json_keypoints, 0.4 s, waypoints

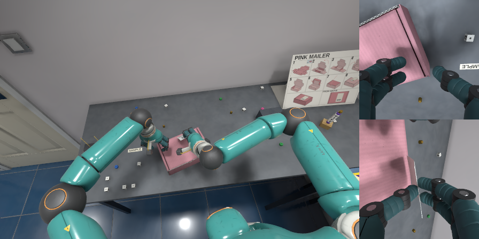R 506 -29 180, 74 3 -67, 67 3 74, 0, tips 0 -9 145, 12 6 146, -12 8 146. L 527 109 142, 0 -8 -100, 37 92 -8, 35, tips 0 27 145, 12 -25 147, -12 -26 147. Base. Camera 166 102 848, 54 -16 -83, -35 -93 -5
{"right": {"points": [416.7, -32.5, 260.2, 498.8, -29.4, 172.3, 512.2, -28.9, 187.1], "thumb": [0.0, -8.6, 144.9], "index": [11.5, 5.6, 145.7], "middle": [-11.5, 7.5, 145.9]}, "left": {"points": [527.7, 118.5, 261.6, 537.5, 134.2, 139.8, 516.9, 82.9, 144.2], "thumb": [0.0, 27.0, 145.3], "index": [11.5, -25.4, 146.6], "middle": [-11.5, -25.5, 146.6]}, "base": [0.0, 0.0, 0.000]}

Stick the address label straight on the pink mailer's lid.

{"right": {"points": [417.6, -34.3, 253.9, 499.7, -29.2, 166.0, 513.5, -29.7, 181.1], "thumb": [0.0, -7.4, 143.9], "index": [11.5, 4.5, 145.8], "middle": [-11.5, 6.7, 145.8]}, "left": {"points": [527.9, 118.8, 261.4, 537.8, 134.7, 139.6, 517.0, 83.0, 144.0], "thumb": [0.0, 27.3, 145.3], "index": [11.5, -25.8, 146.7], "middle": [-11.5, -25.7, 146.7]}, "base": [0.2, 0.2, 0.000]}
